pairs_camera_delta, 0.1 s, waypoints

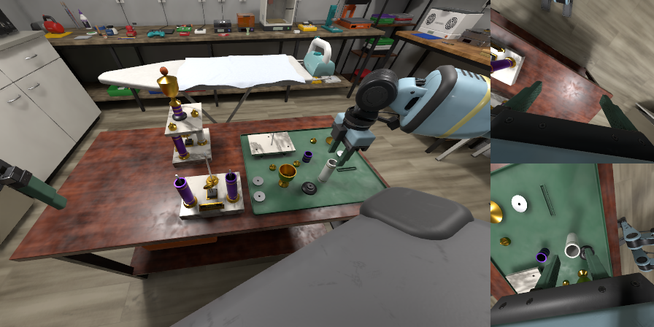R 288 -23 517, 0 65 76, 7 76 -65, 48. L -386 87 272, 0 65 76, -90 33 -28, 110. Base. Head -26 49. Camera 509, 0 -65 -76

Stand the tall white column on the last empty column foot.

R: position x=+0 y=+34 z=+37 rotation rx=+0.1 ry=-0.1 rz=+0.1 | L: position x=+0 y=+0 z=+0 | base forward=+0 left=+0 turn_left=+0.0 | head pan=+0.6 tilt=-0.1
